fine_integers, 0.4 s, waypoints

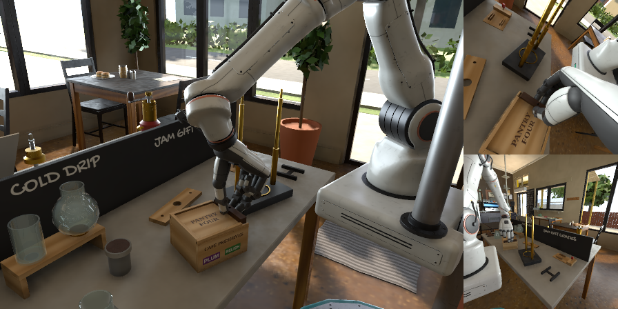R 313 360 879, 3 16 -99, -10 -98 -16, 13, tips 22 50 176, 33 85 177, 9 84 177, -14 61 80, -31 59 73. Base. Camera -212 884 1322, 66 -65 -38, -69 -72 4
31287,36022,87871,-29772,1479,-358,1349,2213,4993,17559,3345,8506,17726,892,8437,17697,-1406,6138,7975,-3085,5905,7259,0,0,0

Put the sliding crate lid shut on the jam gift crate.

31284,36049,87907,-29744,1474,-366,1892,2212,4661,17602,3336,8765,17758,906,8690,17746,-1427,6177,7937,-3006,5879,7316,0,7,1
